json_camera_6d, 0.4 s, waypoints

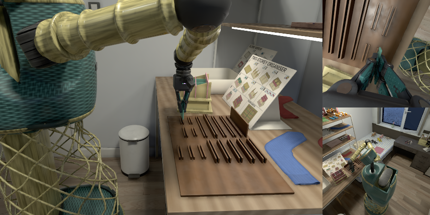R 94 -1 1038, 0 93 36, -100 3 -8, 3. Base. Camera 460, 1 -93 -37
{"arm": {"position": [0.094, -0.001, 1.038], "rotation": [0.084, 0.361, -0.929, -0.996, 0.028, -0.079], "gripper": 0.003}, "base": [0.000, 0.000, 0.000]}

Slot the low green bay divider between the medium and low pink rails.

{"arm": {"position": [0.102, -0.084, 1.033], "rotation": [0.404, 0.333, -0.852, -0.915, 0.136, -0.381], "gripper": 0.000}, "base": [0.000, 0.000, 0.000]}
